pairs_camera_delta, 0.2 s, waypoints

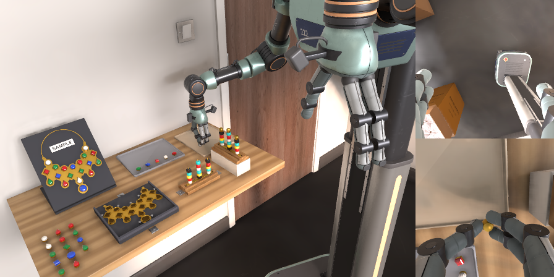R -29 9 1375, 8 87 49, 57 37 -74, 5, tips 0 -11 145, 12 10 147, -12 13 147. L 181 -12 486, 8 87 49, -29 -45 84, 126, tips 0 75 145, 12 -74 147, -12 -74 147. Base. Camera 739, -8 -87 -49

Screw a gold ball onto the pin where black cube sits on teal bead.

R: position x=-37 y=+9 z=-63 rotation rx=-1.4 ry=-15.9 rz=-9.0 grip=-4 thumb thumb_x=+0 thumb_y=+5 thumb_z=-2 index index_x=+0 index_y=-3 index_z=-1 middle middle_x=+0 middle_y=-4 middle_z=-1 | L: position x=+0 y=+0 z=+0 | base forward=+0 left=+0 turn_left=+0.0
